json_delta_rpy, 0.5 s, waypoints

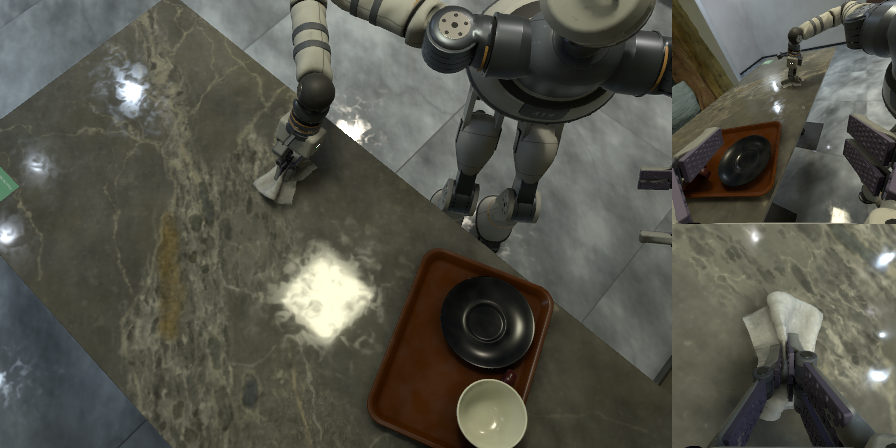R 269 -513 31, 27 -27 -93, -45 -88 12, 3. L 352 113 254, -6 -95 -32, -95 15 -27, 120. Camera 822 -313 1136, -38 -6 -92, -16 99 0

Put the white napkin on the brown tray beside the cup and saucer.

{"right": {"position": {"x": 0.6, "y": -0.5, "z": 58.6}, "rotation": {"roll": 0.2, "pitch": -0.2, "yaw": 0.0}, "grip": 0.00}, "left": {"position": {"x": -0.3, "y": 0.3, "z": 0.3}}}
